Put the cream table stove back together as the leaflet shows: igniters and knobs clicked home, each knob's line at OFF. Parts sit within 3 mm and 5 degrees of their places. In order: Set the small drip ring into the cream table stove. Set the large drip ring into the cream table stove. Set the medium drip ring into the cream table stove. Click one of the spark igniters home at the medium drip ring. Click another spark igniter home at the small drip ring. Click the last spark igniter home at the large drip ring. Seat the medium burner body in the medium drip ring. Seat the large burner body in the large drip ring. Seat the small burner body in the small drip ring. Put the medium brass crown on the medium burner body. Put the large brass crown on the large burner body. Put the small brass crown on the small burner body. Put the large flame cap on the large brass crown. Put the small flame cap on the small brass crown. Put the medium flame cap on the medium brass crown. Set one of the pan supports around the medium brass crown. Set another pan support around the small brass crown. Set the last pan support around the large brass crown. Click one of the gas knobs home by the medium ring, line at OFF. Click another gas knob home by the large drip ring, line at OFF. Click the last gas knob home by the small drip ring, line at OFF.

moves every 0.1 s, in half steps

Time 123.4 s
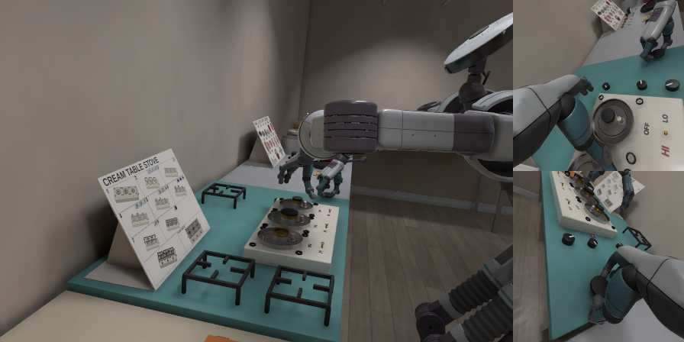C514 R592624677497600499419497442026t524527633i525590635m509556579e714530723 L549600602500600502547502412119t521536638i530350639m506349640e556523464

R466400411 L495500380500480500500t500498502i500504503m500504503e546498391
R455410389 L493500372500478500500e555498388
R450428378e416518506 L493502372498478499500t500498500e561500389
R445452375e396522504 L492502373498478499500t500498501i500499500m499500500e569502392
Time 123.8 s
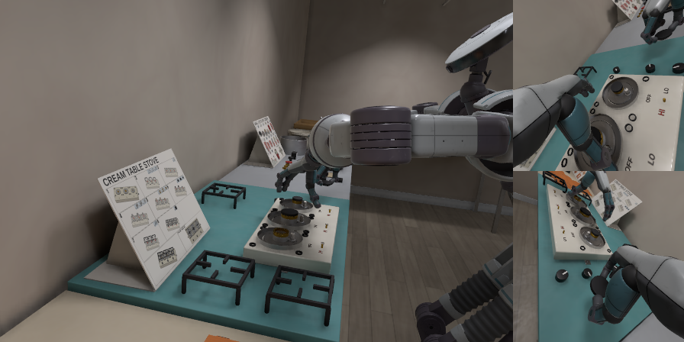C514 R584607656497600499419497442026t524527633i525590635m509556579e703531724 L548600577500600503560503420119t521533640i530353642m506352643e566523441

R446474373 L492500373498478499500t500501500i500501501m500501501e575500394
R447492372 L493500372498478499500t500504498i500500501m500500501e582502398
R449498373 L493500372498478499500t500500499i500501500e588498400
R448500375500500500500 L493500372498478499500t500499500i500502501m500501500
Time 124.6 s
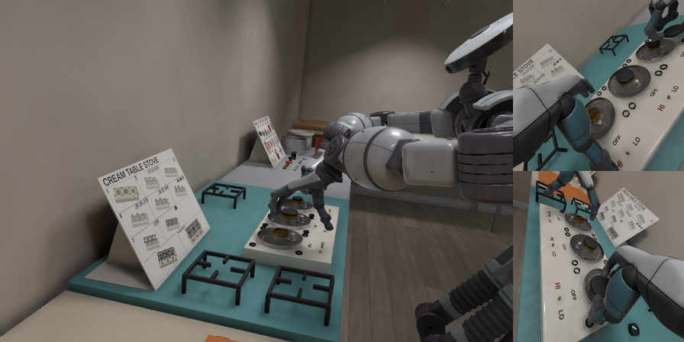C514 R562604606499600499419498442026t524527633i525590635m509556579e651545714 L544601526499600502581502442119t521533641i530354643m506353644e604525402

R449500373e373532427 L493518372498478499500t500501499i500499500m500499500
R449500373e377526421 L493520372497478501500t500499500
R449498373e383522413 L493522372499478502500i500496498
R449498373e389522407 L493524372500478500500
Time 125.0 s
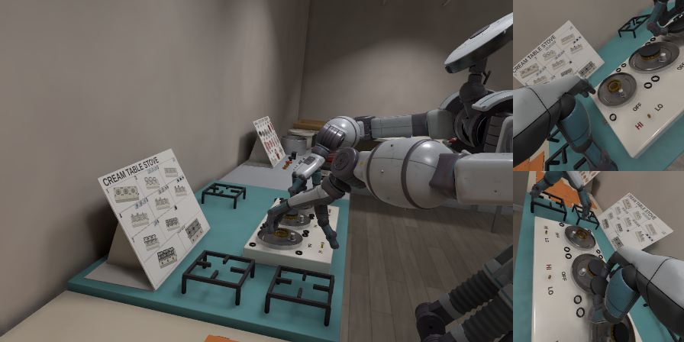C514 R551604580499600499419498442026t524527633i525590635m509556579e625551698 L542604500499600501589501455119t521531642i530353643m506353644e625526390

R448498375e395518402 L492526371498478499500
R448502375e403518397 L494524375498478499500
R446498373e411512393 L494520385499480502500
R449500376t500509499i502490497e420510390 L495516405499482502500
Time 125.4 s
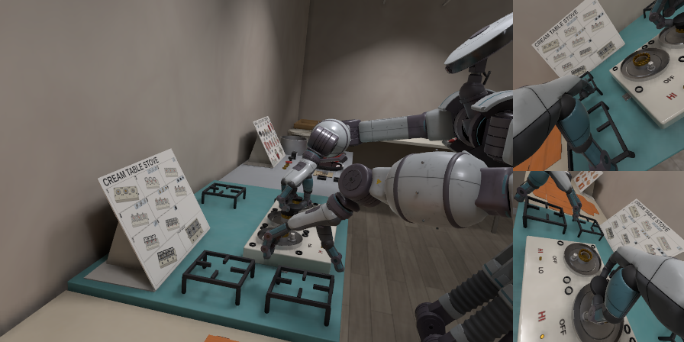C514 R540604554499600499419498442026t524527633i525590635m509556579e605554677 L540609475499600501595501469119t521531642i530353642m506353644e643527385

R452500380499498502500e429508391 L496512432499488502500
R457506393e442510400 L498506460498492499500
R464516417e459512421
R476524447 L499498497
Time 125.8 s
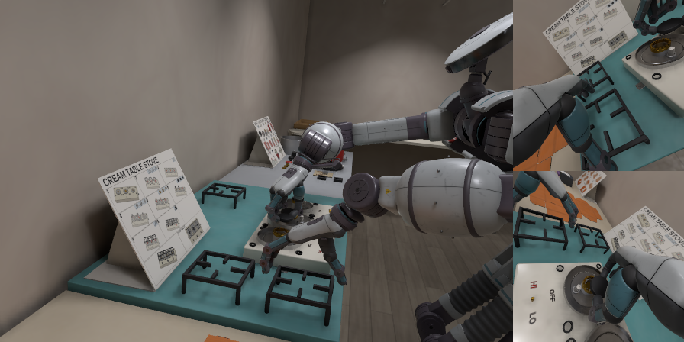C514 R531605532499600499419499441026t523527634i525590635m509556579e592555657 L539611464500600500597500475119t521531642i530353642m506353644e649527384

R487526477
R496522495
hold
hold
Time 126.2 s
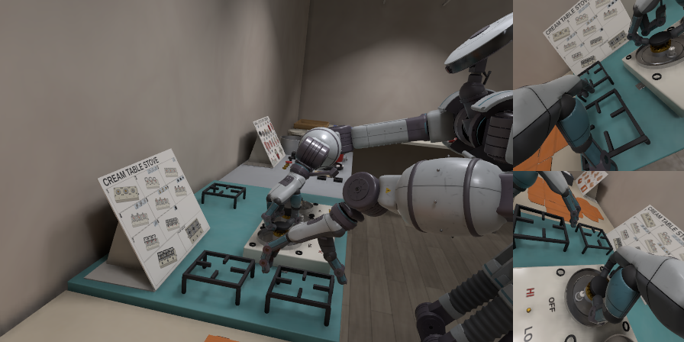C514 R529609529499600499419498441026t523527634i525590635m509556579e591558654 L539611465500600500597500475119t521531642i530353642m506353644e649527384

hold
hold
hold
R500500500 L499502502
R502502501 L499506502502500501500
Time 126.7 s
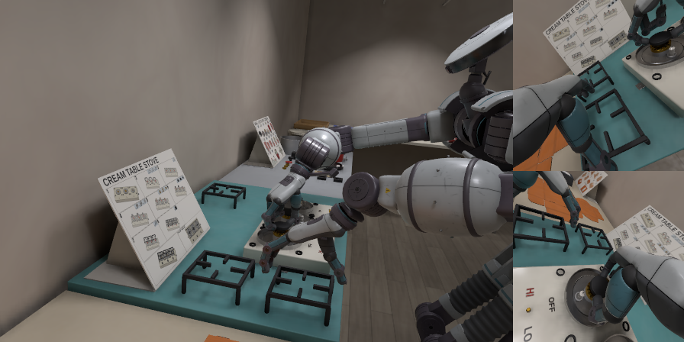C514 R529609529498600498419498441026t523527634i525590635m509556579e591558654 L539611465500600500597500475119t521531642i530353642m506353644e649527384

R501506503 L499510502
R499508502 L500512500
R500508500498500499500 L500512500
R500508500 L500512500
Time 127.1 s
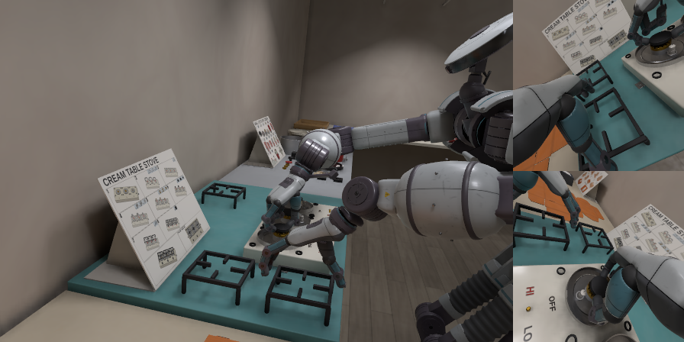C514 R529611529499600498419498441026t523527634i525590635m509556579e592559654 L539613465499600501597501475119t521531642i530353642m506353644e648527384

R500508500 L500512500
R500508500 L500512500
R500508500 L500512500
L500512500
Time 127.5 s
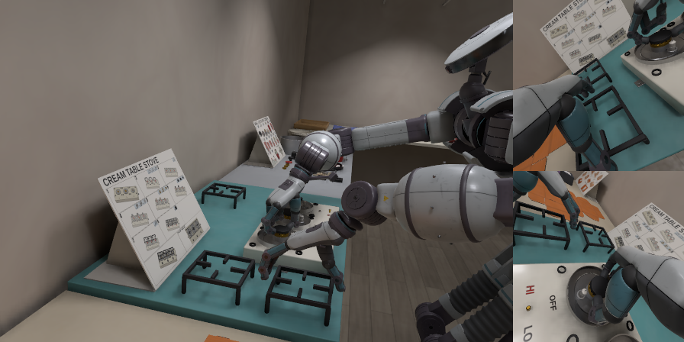C514 R529612529499600498419498441026t523527634i525590635m509556579e592560654 L539616465499600501597501475119t521531642i530353642m506353644e647527384

L500510500
L500512500
L500510500
hold
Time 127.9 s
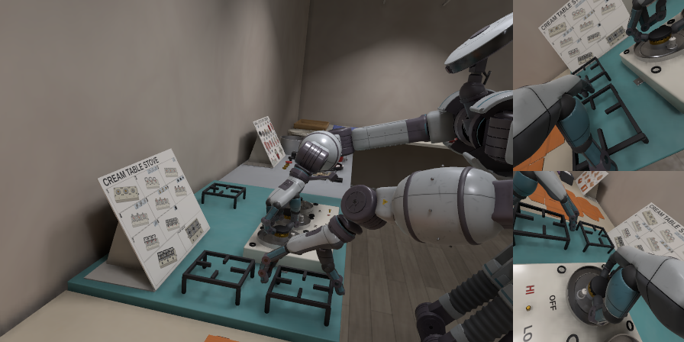C514 R529612529499600498419498441026t523527634i525590635m509556579e592560654 L539618465499600501597501475119t521531642i530353642m506353644e646527384

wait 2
R500500500t501506498i501494498 Lt500497501i500503502m500503502
R500498500t500501500i500499500 Lt500494504i500506505m500507505
Rt500499500i500501500 Lt500491506i500510507m500510507
Lt500490507i500511507m500511507
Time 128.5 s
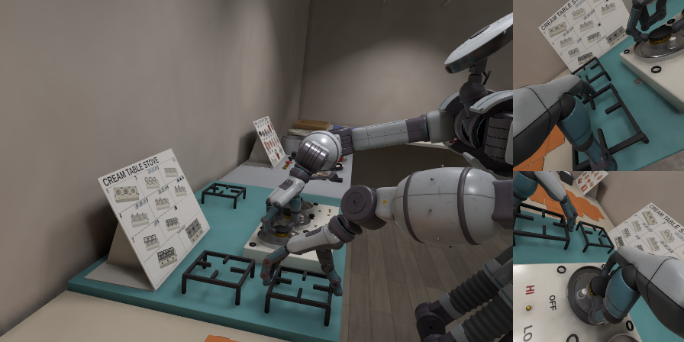C514 R529612529499600498419498441028t523526634i525591636m509556579e592560654 L539618465499600501597501475119t521525646i530360648m506360649e646527384

Rt500499500 Lt500494504i500507504m500505503
Rt500499500i500501500 Lt501504497i500503501m500500499
R500496500t497496504i499504504 Lt501495500i500508503m500503500
R500490500t498495505i498505506m500499506 Lt501485503i500515504m500507500
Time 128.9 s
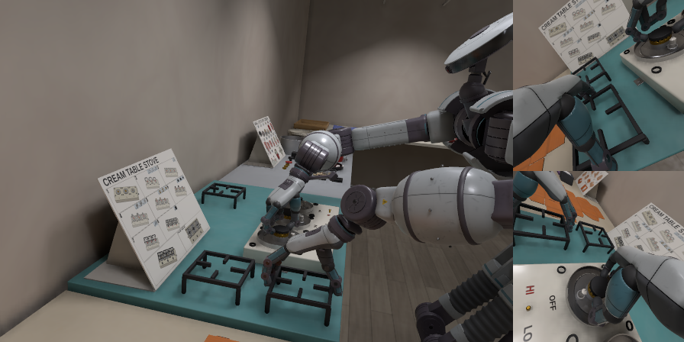C514 R529612529499600498419498441032t522523636i525594638m509556579e592560654 L539618465499600501597501475119t521525645i530362649m506363650e646527384

R500482500m500500507 Lt501475507i500519506m500510502
R500476500i499500501m499500507 Li499519505
R500462500t501500500m499500507e493474503 L500502500500500500500t500476506i499522506m500512503
R500452500m500499506e492466502
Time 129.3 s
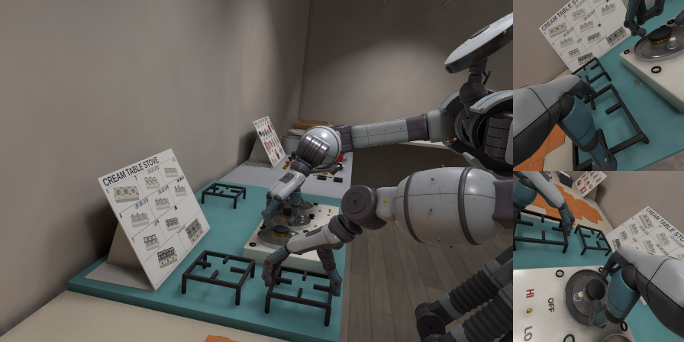C514 R529606529499600498419497441035t522520639i523596640m508555589e591557654 L539618465499600501597501475119t522522647i530363649m506364651e647527384

R500454500t502501500m500499505 Le504504501
R500470500t501500500m500500503
R500488500
hold
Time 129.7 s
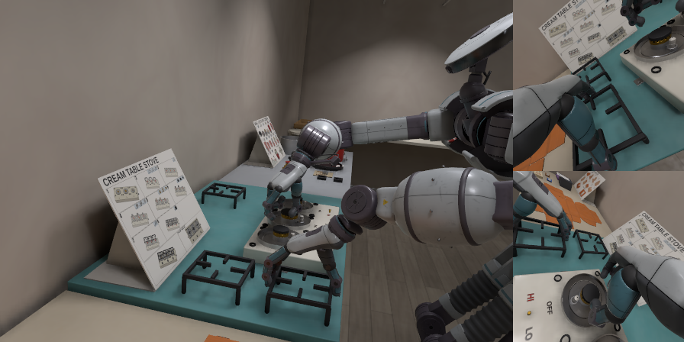C514 R529600529499600498419498441034t523521639i523596640m508554593e590553655 L539618465499600501597501475119t521522647i530363649m506364651e647528384

R500500500
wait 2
Rt500498501i500503501m500500501
Rt501486508i500519502m499505514
Rt501463509i502538500m497534541
Rt499446497i505551494m497572543
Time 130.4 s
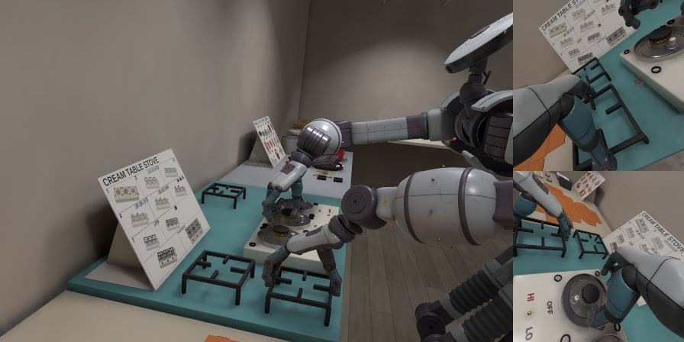C514 R529600530499600498419498441061t524506646i523614643m507560610e590553655 L539618465499600501597501475119t521522647i530363649m506364651e647528384

Rt497452486i507544488m498594524 Lt499476505
Rt497469482i505527489m500574500
hold
Rt500496495i501504498m501514494
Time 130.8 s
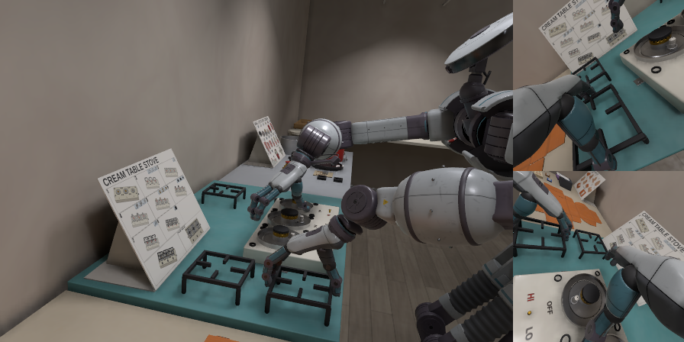C514 R529600530499600498419498441119t521457632i530658631m506655634e590553655 L539618465499600501597501475119t521522647i530363649m506363651e647528384

hold
R495500507500502500500t500504502i500497503m500498503 L499494502
R490500518500504500500t500507506i500493506m500493507 L499482502
R479500544500510500500t500510509i500490509m500490510 L497456515
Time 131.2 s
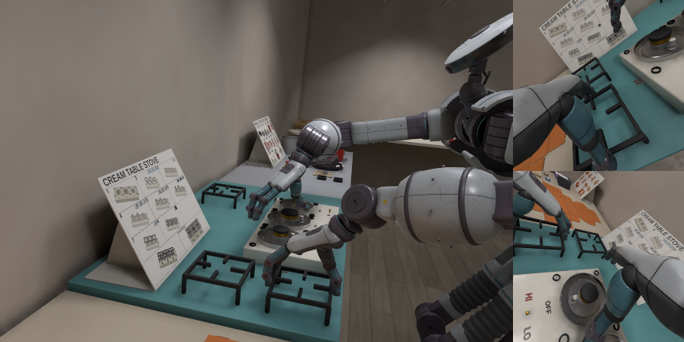C514 R528600531499600498418498442119t521459632i530657633m506656635e591553656 L539617465499600501597501475119t521522647i530363649m506363651e647528384

R467500572500516500500t500509508i500495505m500496504 L494426537
R457502599500522500500t500505503i500497502m500499500e527494552 L489402573
R450506616500526500500t500498499i500500501m500498501e531492560 L483400602
R445508622500526500500t500500501i500496504m500496504e534494560 L479416623
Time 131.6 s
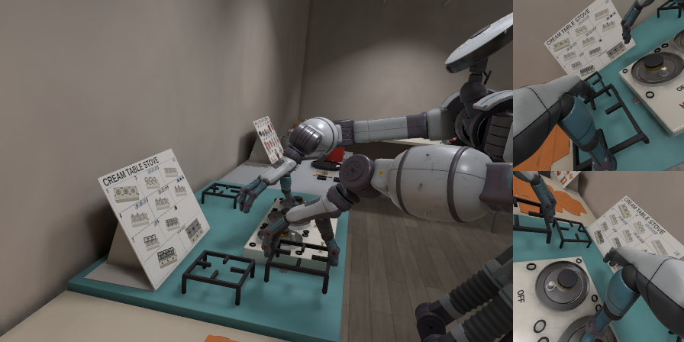C514 R520601549498600498411498454119t521466639i530651639m506652639e596552665 L537601477498600501597502475119t521522647i530363649m506363651e641527386

R444512624500526500500t500501502e535498555 L478442635
R442512623500528500500t500503502e534498550 L477466640
R442514623502528501500t500502501i500497501m500498500e533500544 L478484638e361482562
R445514622502526501500t500508504i500492503m500495501e529500539 L481498635e365484573
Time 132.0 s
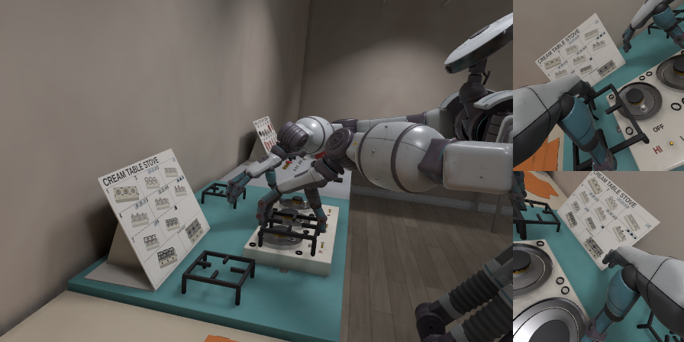C514 R509603574499600498404498472119t522468641i530647643m506648643e603552676 L533593504499600501597501476119t521522647i530363649m506363651e614524395

R445514622502526501500t500499500i500500499m499500500e527498535 L480504629e373488580
R445518622500528500500t500499499i500500501m500501500e526500530 L484520612e389498577
R445514622500528500500t500504502i500497502m500498501e522500525 L487534586499502502500e415506563
R445516622502528501500t500499499i500502500m500501500e520498524 L494540552t498476505i500522506e448512544
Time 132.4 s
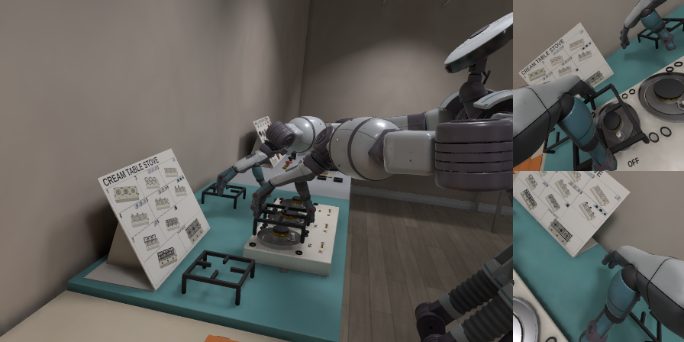C514 R498606599499600498400499490119t522470642i530644644m506646644e608552682 L530597527499600501597501475119t522522647i530363649m506363651e592523411

R446516621502528501500 L497534522e475512522
R445512620502528501500t500497498 L499518504
R446510621502526501500i500502499
R447510616502526501500
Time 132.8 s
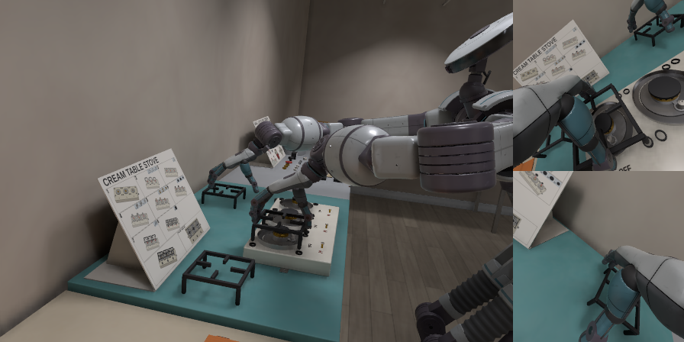C514 R487609624499600499400499510119t522469641i530647643m506647644e611552685 L530603530499600500597501475119t521522647i530363649m506363651e589525414

R450508609502524501500e498496499
R460508587502520501500e495494497
R474504560502514501500e497494498
R487502530
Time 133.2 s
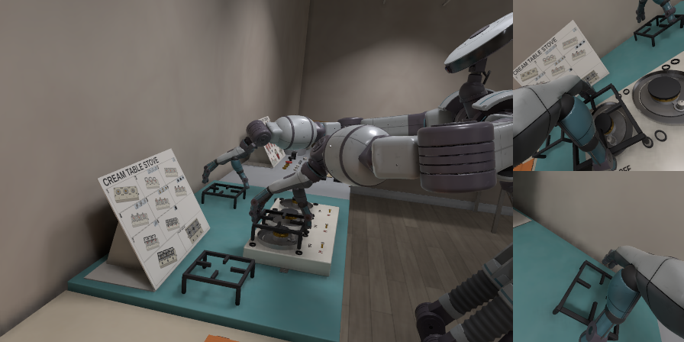C514 R479611642500600499403500524119t522469641i530647643m506647644e610551684 L529603530499600501597502475119t521522647i530363649m506363651e589525413

hold
hold
R501500498502500501500
hold
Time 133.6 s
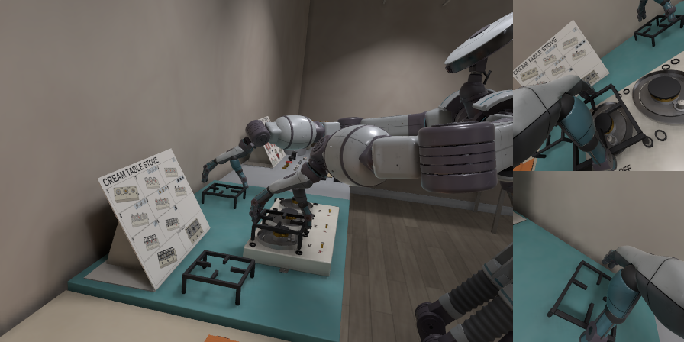C514 R478611644499600500403499524119t522469641i530647643m506647644e610551684 L530603530499600501597502475119t521522647i530363649m506363651e589525413

R500500500
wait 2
R502502501 L502498501500498500500
R502506501 L502500501
R501510503 L502502501
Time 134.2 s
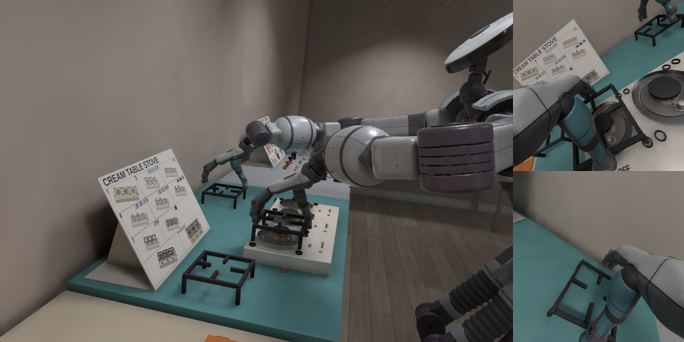C514 R478612644499600500403499524119t522469641i530647643m506647644e610551684 L530603530499600501597502475119t521522647i530363649m506363651e588525414

R502510501 L500504500
R502510501499500502500 L500504500
R500510500 L500506500
R500512500 L502506501
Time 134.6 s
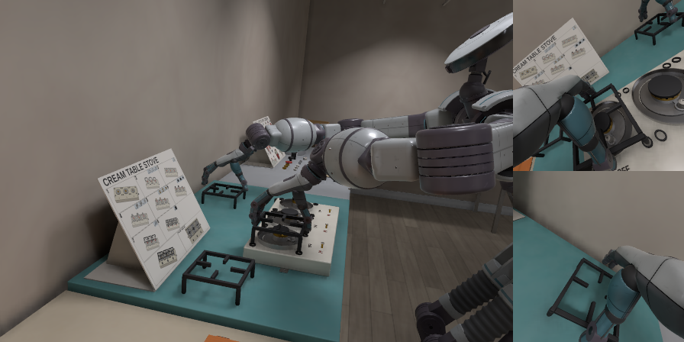C514 R478614644498600500403498524119t522469641i530647643m506647644e611553684 L530605530499600501597502475119t521522647i530363649m506363651e588526414

R500510500 L502506501
R501510498 L502504501
R500510500 L500504500
R501512498t500503502i500495503m500496502 L500504500
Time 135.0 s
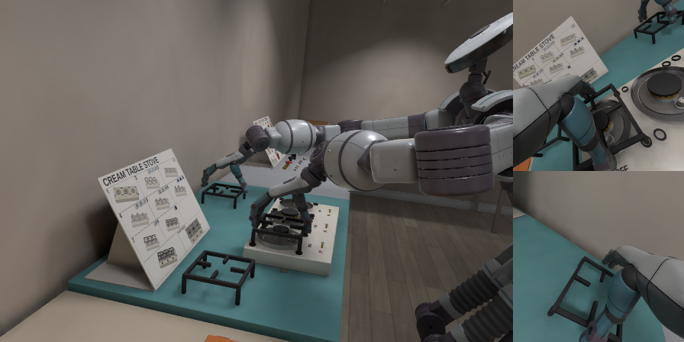C514 R478617644498600500403498524119t522469641i530647643m506647644e611554684 L530606531499600501597501475119t521522647i530363649m506363651e588527414

R502512501t500507505i500491506m500493506
R500510500t500510506i500489507m500490507
Rt500510506i500489507m500489507
Rt500504502i500499500m500494503
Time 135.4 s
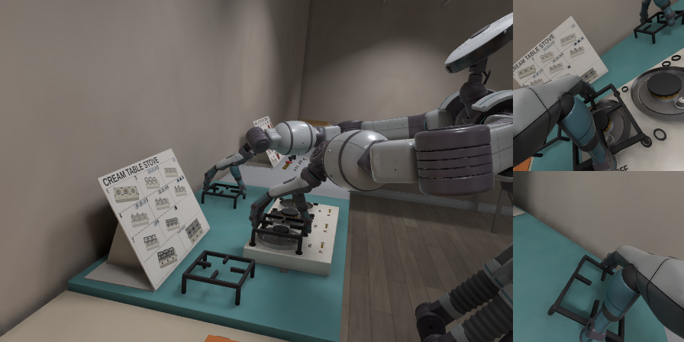C514 R478618644498600500403498524119t521475646i530639649m506638651e611555684 L530606531499600501597501475119t521522647i530363649m506363651e588527414

Rt500495496i500497501m500499500
Rt501505500i500491503m500497500
Rt501516504i500484505m500493501
Rt501524507i499479506m500489501
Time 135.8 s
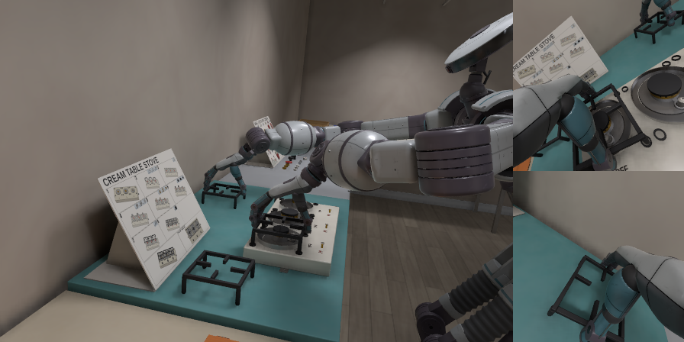C514 R478618644498600500403498524119t522476646i530637650m506636651e611555684 L530606531499600501597501475119t521522647i530363649m506363651e588527414

R501498498 L501504498t501480505i499517505m500509501
R501488498t500523506i499478506m500488502 L500502500t499494502i500506502m500503501
R505470496 L500500500t500501500i500499500m500499500
R521438487t498523505e508470520 L500500500499498502500
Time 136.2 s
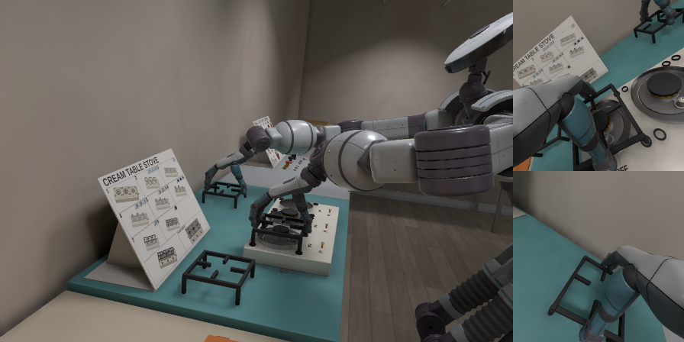C514 R479615643498600500403498524119t523477647i530637650m506636651e611554684 L530606531499600501597501475119t521524647i530361649m506362651e588527414

R545414477e516458533 Lt500501499i500500499m500499499
R575408464 Lt499500499i500500499
R600422452 L501500498500500500500t505503498i500498498m500497497
R616448444e546484546 Lt503506495i500493495m500493494
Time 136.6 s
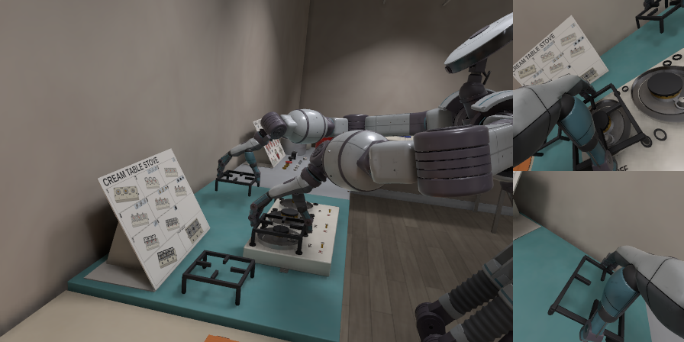C514 R495599635497600500403497524119t522478647i530637650m506636651e617548692 L530607530499600500597501476119t523526645i531359647m506360649e588527414

R621472440e543492539 L500498500t506507495m500494495
R624490439t498521505i500476507m501487503e541500533 L500494500t496503497i499496497
R624496439e538502529 L500488500t496503499m499498499
R624496439e533504523 L501478498t495504499i500499499m499498499
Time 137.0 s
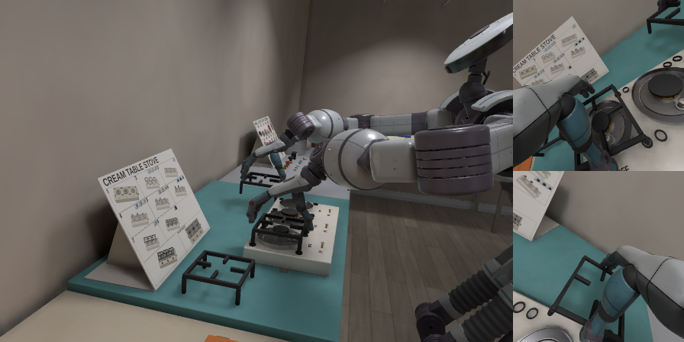C514 R519598623497600500403497524119t522477647i531637650m506636652e626548700 L529605530499600500597501476119t522529642i530354643m506354645e588526414

R624496439e526504518 L499472497t499503499i500499499
R623496441e521506512 L488468482
R613498444e516506509 L475470466
R591506456e511508505 L456478441
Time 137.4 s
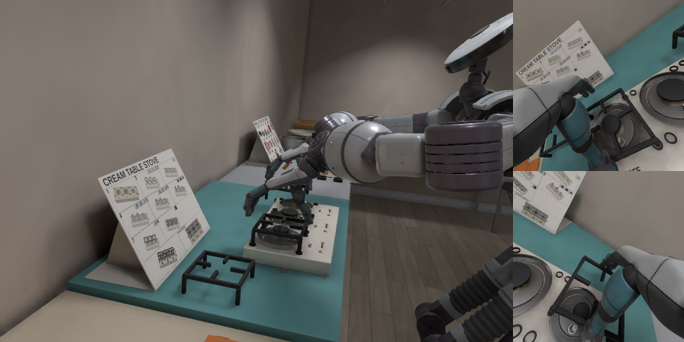C514 R543597611497600500403497524119t522477647i531636650m506636652e632550703 L526599526498600500597502476119t522531641i530353642m505353644e591524412

R566518468501500496500e504512501 L444492423
R536524483e501514496 L431500409
R513520492e499510497 L428500407
R503512499e501504498 L426500406
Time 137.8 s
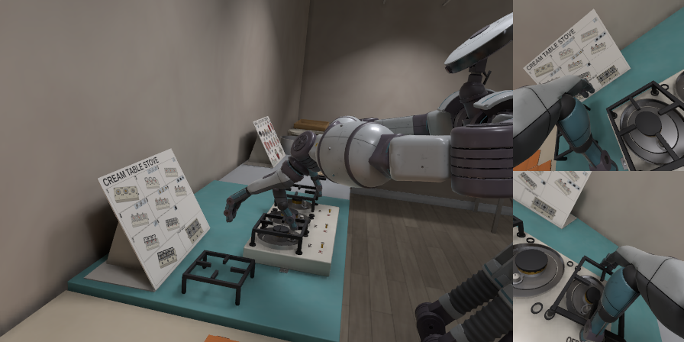C514 R549602608498600500403498524119t522477647i531637650m506636652e633552703 L512599508499600500597501476119t522531641i530353642m505353644e598523405

L429502405
L429512405502500501500
L432530405e514502490
L433546410
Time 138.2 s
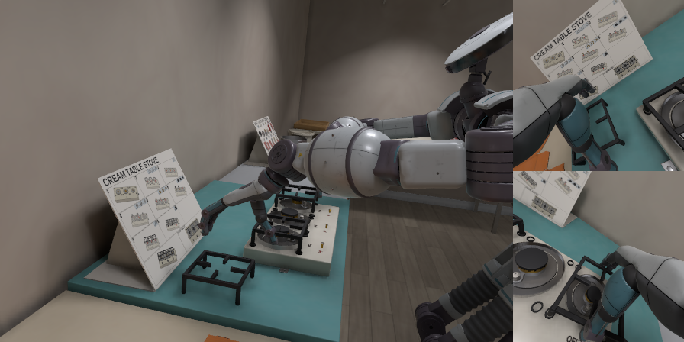C514 R550602608499600500403499524119t522477647i531637650m506636652e633553703 L497603490499600500597501476119t522531641i530353642m505353644e603524402

L439552422
L457546442
L476532464
L491514484
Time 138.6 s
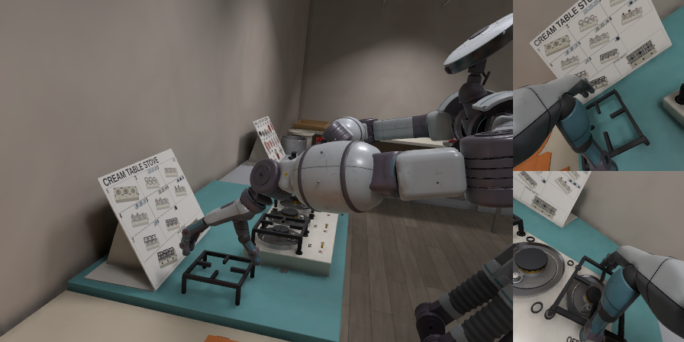C514 R549602608499600500403499524119t522477647i531637650m506636652e633553703 L489611479499600501597501476119t522531641i530353642m505353644e602526403

L498504496
hold
hold
Rt498521505
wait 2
R500498500499500502500 L502502501500502500500
